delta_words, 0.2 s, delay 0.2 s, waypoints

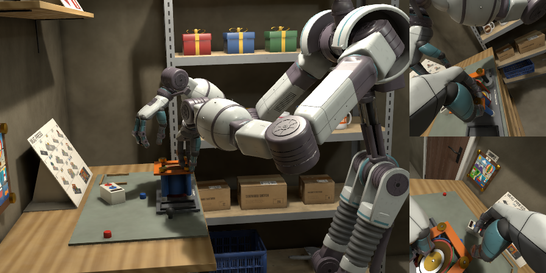R -208 404 1779, 0 100 0, -86 0 -51, 34, tips 21 31 153, 34 85 155, 9 85 155. L -70 474 1682, -2 100 3, 43 4 -90, 17, tips 22 -40 153, 34 -76 154, 9 -80 154. Base. Camera 623, -1 22 98, 100 3 0

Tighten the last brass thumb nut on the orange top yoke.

R near 1 open 1t500499500i500500500m500500500 L left 2 cw 27 close 14t501470488i498513495m500515494 B500500500
